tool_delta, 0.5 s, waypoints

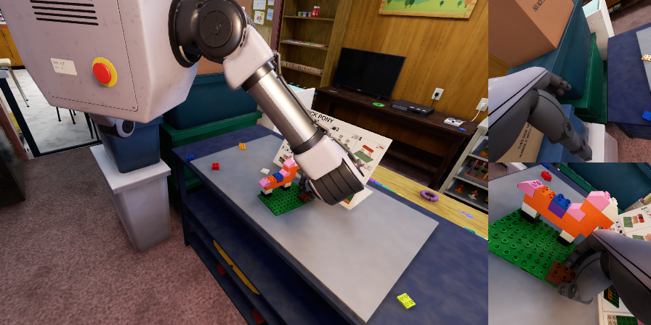R 281 598 732, -4 100 -1, -49 -1 87, 25, tips 15 24 124, 22 64 126, 5 65 125, -12 43 56, -28 40 51. L -382 290 1052, 0 100 0, -29 0 -96, 96, tips 15 12 123, 26 -105 124, 5 -106 125, -16 -106 122, -40 -102 103. Base. Camera 642, 3 53 84, 100 -5 0

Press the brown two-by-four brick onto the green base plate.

R504497516500500500485t504536486i498480493m500484493r500500500l500499500 L499500500 B500500500
